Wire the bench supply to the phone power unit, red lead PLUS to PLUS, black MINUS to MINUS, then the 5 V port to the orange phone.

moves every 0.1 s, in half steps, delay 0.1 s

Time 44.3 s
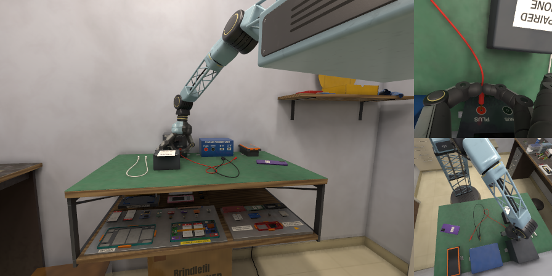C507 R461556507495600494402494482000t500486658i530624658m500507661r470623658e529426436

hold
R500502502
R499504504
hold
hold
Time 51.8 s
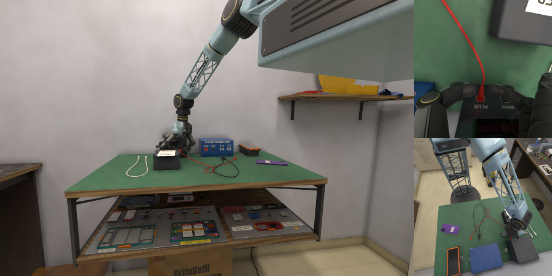C507 R460553511490598516403494478020t500477657i530622660m500521660r470625657e528412433

R513462486502502500500
R526456483502506500500
R551460482506512501500
R577472484508516500500
R597480484510520500500
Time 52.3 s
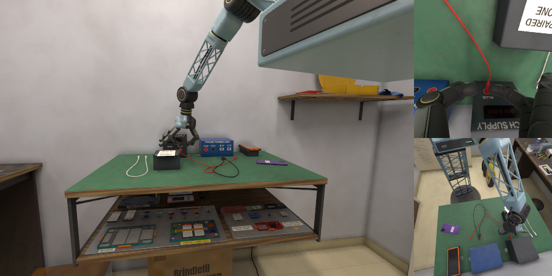C507 R470544507491597521401494485020t500477657i530622660m500521660r470625657e531395430

R605486486512522503500
R606494490510522502500
R608504494506522499500
R607514498504520499500
R606522500502520498500
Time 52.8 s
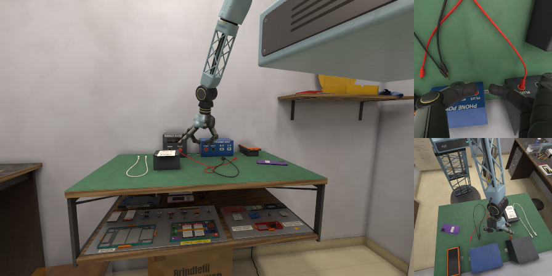C507 R498543505494595530400493504020t500477657i530622660m500521660r470625657e534382425

R606524502500518498500
R606526502500518498500
R606526502502518498500
R602526501502518498500
R582520501500514500500
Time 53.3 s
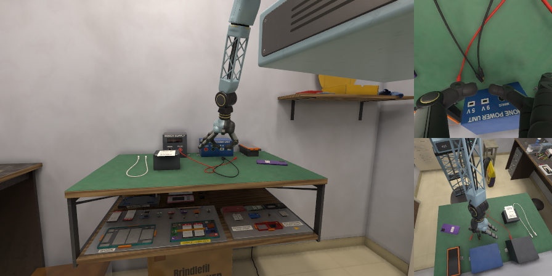C507 R523549505499595532402493519020t500477657i530622660m500521660r470625657e538383427

R559514502500510500500
R536508502500506500500
R520506500500504498500
hold
R502502498
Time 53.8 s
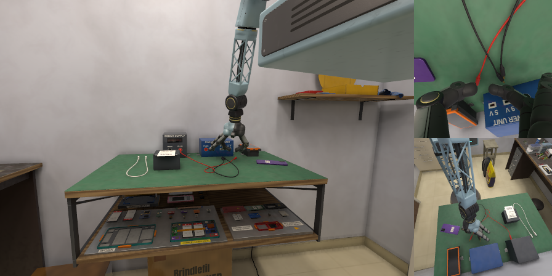C507 R534552505502595532404493526020t500477657i530622660m500521660r470625657e542384430

R500500498
hold
R500502502
R505512507500502500500
R507524514500504500500
R510538519500506500500
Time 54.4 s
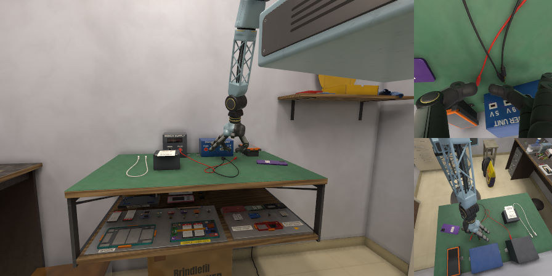C507 R535554506502595532404493527020t500477657i530622660m500521660r470625657e542387431

R510544519500506500500
R508542512
R503530507
R500518502
R500512500
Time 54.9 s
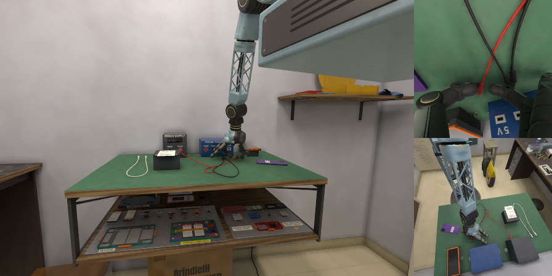C507 R537563509503595531405494530020t500477657i530622660m500521660r470625657e541395434

R500508498
R502506498
Rt500500501
hold
hold
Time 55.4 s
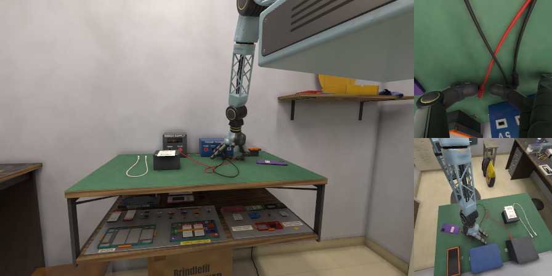C507 R537565509503595531405494529019t500478657i530622660m500521660r470625657e541396434

Rt500504501i500503497m500496500
R498502500m500495500
Rm500495500
Rt500503501m500495500
Rt500503501m500495500
Rm500495500
Rt500503500m500495500
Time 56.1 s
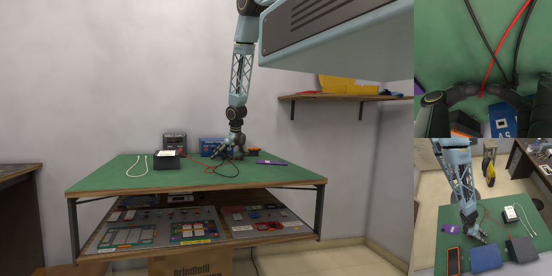C507 R537565509503595531405494529008t500483658i530621660m500514660r470625657e541396434

Rt500504500m500495500
Rt500500499m500498499
Rt500501499i500501499m500496497r500496503
Rt500502498i500497502m500495496r500493506
Rt500503499i500494504m500494497r500493506
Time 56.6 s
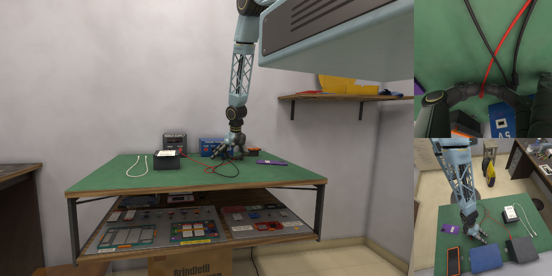C507 R537565509503595531405494529004t500484657i530620661m500511661r470623659e541396434

Ri500494505r500492506
Ri500495504r500492506
Ri500495504r500492506
R504498499t500506497i500496503m500491495r500492505
R502488498t500509495i500495504m500486491r500493504
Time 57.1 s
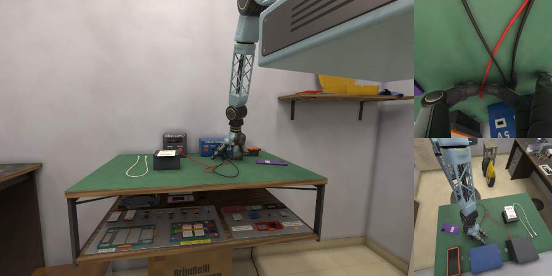C507 R536565509502595532405493529004t500483658i530617664m500511661r470612667e542396435

R500474498t500510494i500494504m500485490r500494504
R497460497500496500500t500509495i500495503m500486491r500492504
R483446492500488500500t500506497i500496502m500490495r500492504
R466438485498480500500i500494504m500491495r500495503
R445444478498472500500i500493504m500490494r500494502
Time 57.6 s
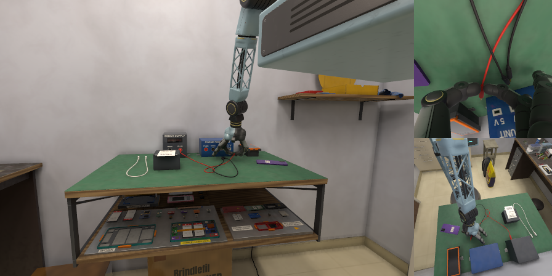C507 R536557508501595532404493526004t500484658i530609669m500511661r470600674e544389432

R433460478496464499500t500508496i500493504m500488493
R425482478496462499500i500497502m500487492r500497501
R420494483496462501500t500509495i500497501m500485491r500499500
R421510489498464502500t500510494m500484490
R425522505498470502500i500499500
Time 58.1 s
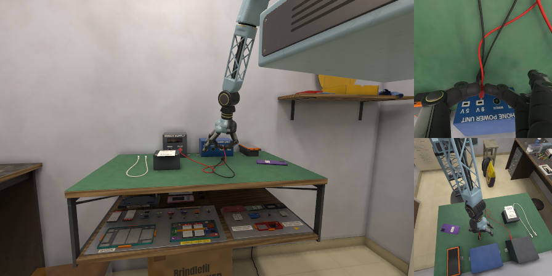C507 R516548503492596528400494493003t500484658i530601674m500511661r470595676e548383431

R440530514498480502500i500497501
R463526519498490500500i500496502
R483518515
R490510510502498502500t500508495i500496502m500488493r500500501
R495506505t500505497m500492496r500499501
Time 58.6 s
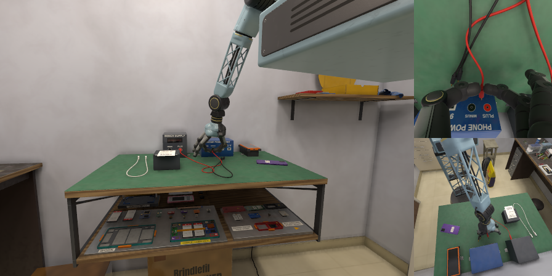C507 R505554506489596525402494480003t500484659i530596676m500511661r470594676e548391435

Rr500499501
hold
hold
R500500500i500510495r500510495
hold
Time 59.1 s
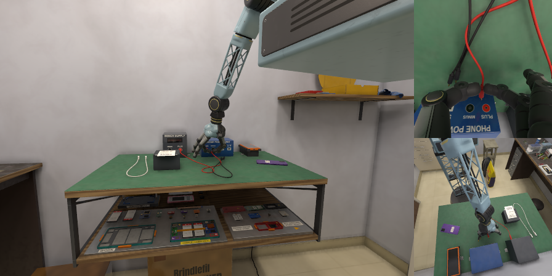C507 R504555506488596526402493479003t500484658i530594677m500511661r470594677e549392435

Ri500510495r500510495
Ri500509494r500509495
Ri500509494r500509494
Ri500509494r500509494
Ri500509494r500509494
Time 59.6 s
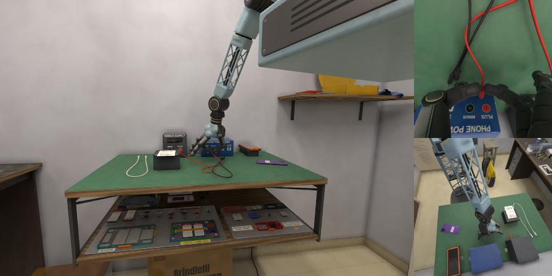C507 R504555506488596526402493479003t500484658i530610668m500511661r470609668e549392435

Ri500509494r500509494
hold
hold
R494498507498500500500
R488494516497498497500
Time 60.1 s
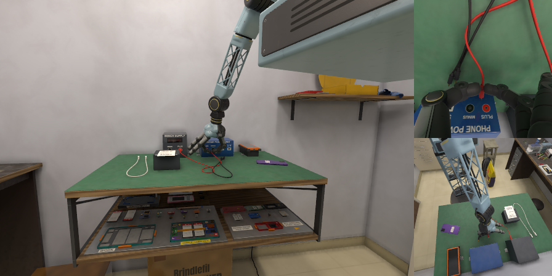C507 R504555507488596525402493479003t500484658i530620661m500511661r470619662e549392436

R482490525495494497500
R478488528495494497500
R482494527496496499500
R486502519
R494506517500498500500
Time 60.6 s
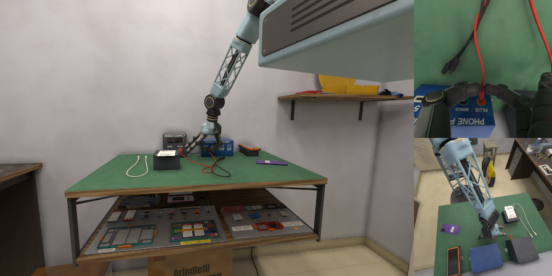C507 R499553513489597521403494476003t500484658i530620661m500511661r470619662e553398438

R495508513
R497506514
R497502512
R499496512
R499494512
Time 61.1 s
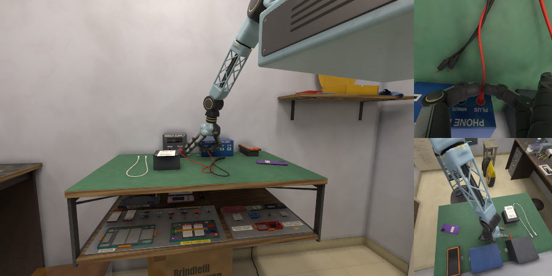C507 R498555515489597521403494475002t500484658i530620661m500510661r470619662e553401440

hold
hold
hold
hold
R500498508
R499498512
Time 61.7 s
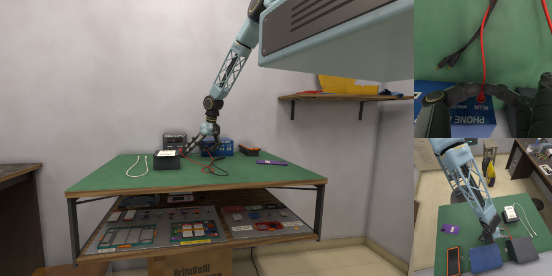C507 R498554516489597521403494475002t500484658i530620661m500510661r470619662e553401440

R499498516
R498496520i500503497r500507494
R499496522
R500498520i500503497
Rr500503497
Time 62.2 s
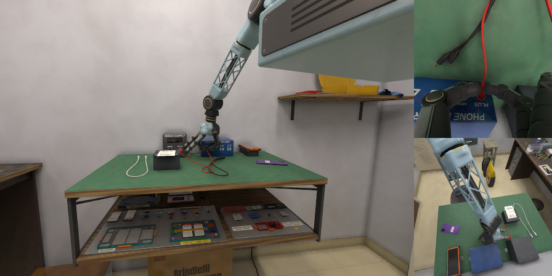C507 R498554519489597521403494475004t500484658i530620661m500511661r470625657e554403440

Ri500503497r500502498
Rm500493496r500503497
hold
Rt500504498i500503497m500495497r500499501
Rt500501499i500502499m500498499r500499501
Rt500499500i500501499m500499500
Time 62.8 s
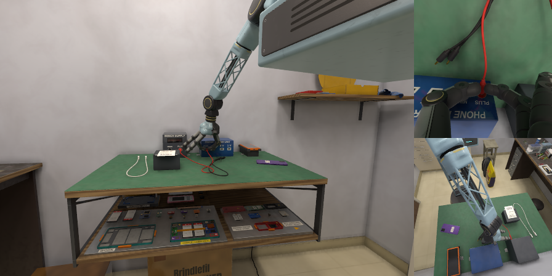C507 R498554520489597521403494475004t500484658i530617663m500512661r470628654e554404441

Rm500500501
Rt500498500m500501500
R502500502t500498500i500499501
Rt500496500i500498502m500503500
Rt500493500i500502498m500508500r500498501
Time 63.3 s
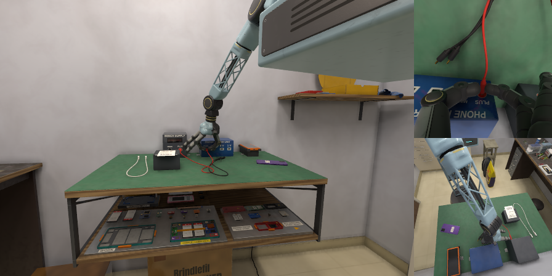C507 R498554520489597521403494475007t500483658i530619662m500513661r470627654e554404441

Ri500505496m500510499r500498502
Rt500496500i500505495r500497503
Ri500505496m500502499r500497503
Ri500505496m500499500
Rr500496503
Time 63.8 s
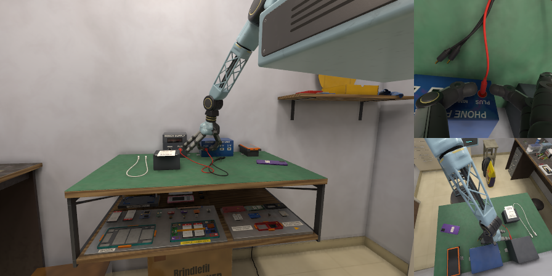C507 R498554520489597521403494475023t500477658i530620661m500523660r470626656e554404441

Ri500504496
R500500500
R501500496502502498500r500497503
R502500490506504499500r500498502
R499504484510504500500r500497503
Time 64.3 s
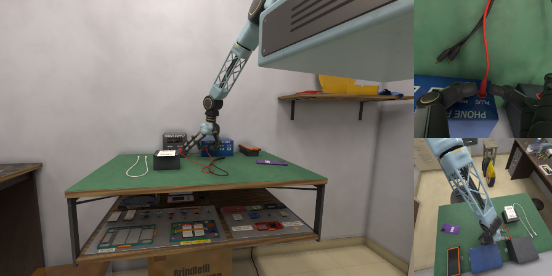C507 R498554520489597523403495475022t500476658i530624657m500521660r470624658e552402440

R500508482510504500500r500501500
R499510485508502500500r500502498
R499508494506502499500
R501506496r500501499
R498502498502500498500r500505496
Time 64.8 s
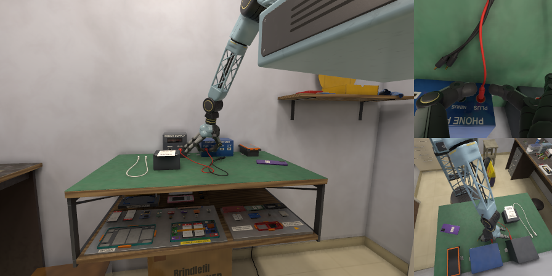C507 R498556517489595530403496477022t500476658i530625657m500521660r470621660e544399436

Rr500505496
Rr500503497
hold
hold
R500502500t500504500m500497500
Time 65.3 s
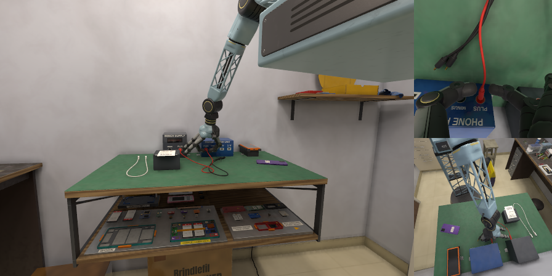C507 R498556517490595531403497477022t500476658i530625657m500521660r470623659e543398436

Rt500505500m500495500
R500502500m500495500
Rt500504500m500495500
Rt500503500m500495500
Rt500503500m500495500
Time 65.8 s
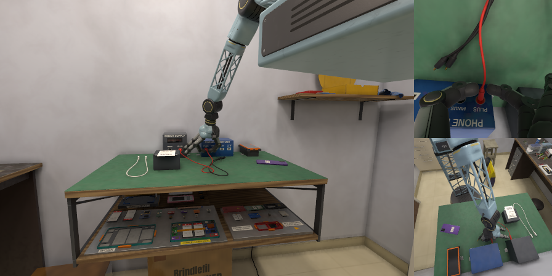C507 R498556517490595531403497477012t500481658i530625657m500516660r470622659e543399436

Rt500504500m500495500
Rt500499500m500495500
Rt500503498i500498502m500494497r500501499
Rt500506496i500493506m500489493r500498502
Rt500510494m500486490r500494505
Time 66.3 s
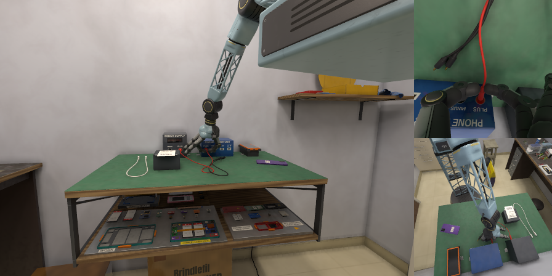C507 R498556517490595531403497477005t500482658i530624657m500511661r470622660e543399436

Rt500510494i500492506m500486491r500492506
Rt500511494i500492506m500484490r500491506
Rt500512494i500492506m500482489r500494504
Rt500513493i500492505m500479487r500498501
Rt500516491i500492505m500476484
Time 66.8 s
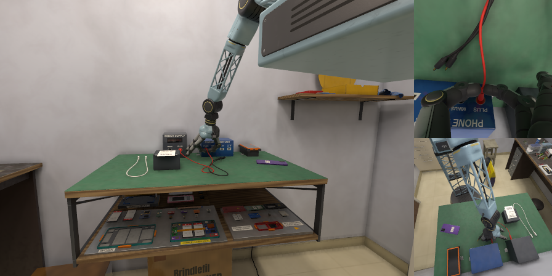C507 R498556517490595531403497477001t500485657i530612667m500509659r470606672e543399436

R499498506i500492505m500475483r500503498
R498498510t500516490i500492505
R497498514i500492505
R497498516i500493504
R496496520
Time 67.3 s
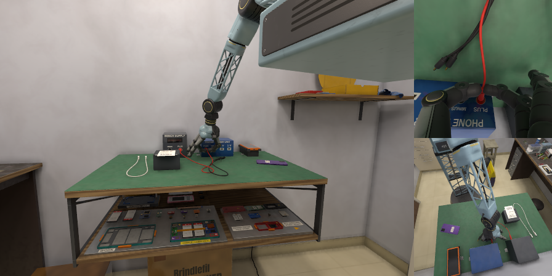C507 R498556517490595531403497477001t500485656i530600674m500509659r470604673e543399436

R496496520
hold
hold
R497496512
hold
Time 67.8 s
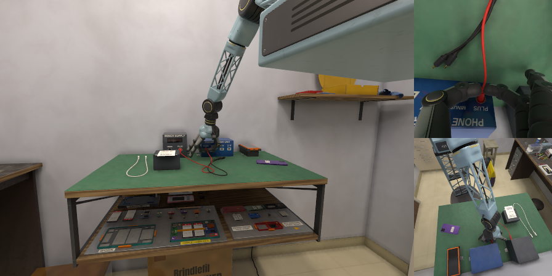C507 R498556518490595531403497477001t500485656i530597676m500509659r470604673e543400437

R497496514
R496494518
R495494522
R495492525
R494492527
R494492527
hold
R494492527
hold
R495492525
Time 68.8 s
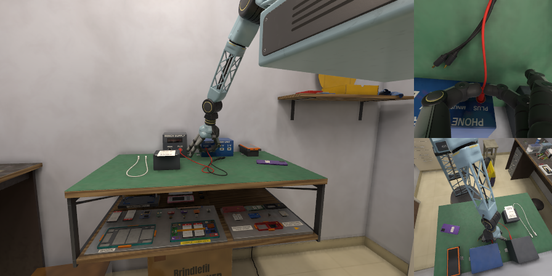C507 R497556518490595531403497477001t500485656i530597676m500510659r470604673e544401437

R496494518
R498496510
R499498504
R500500500
R500500500
hold
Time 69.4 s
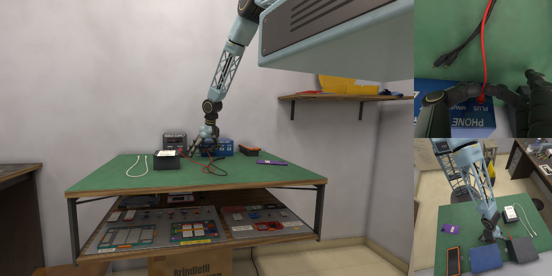C507 R498556518490594531403497477001t500486656i530597676m500509659r470604673e543400436

hold
Rt500514492i500501499m500477484r500505496
Rt500507496i500510494m500487491
Rt500497500i500517490m500503499r500514490
Rt500492502i500516490m500511501r500522483
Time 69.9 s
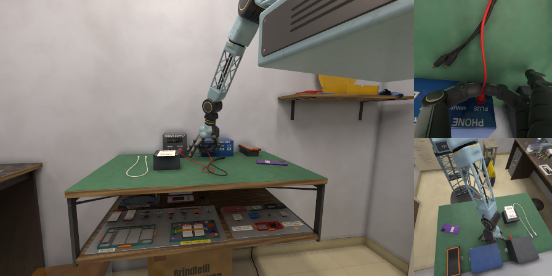C507 R498556518490595531403497477001t500485656i530602673m500510659r470604673e543400436

Rt500492502i500516489m500512501r500520484
Rt500492502i500514489m500511502r500511491
Rt500496501m500504501r500504496
Rt500499500r500504497
Rm500498500
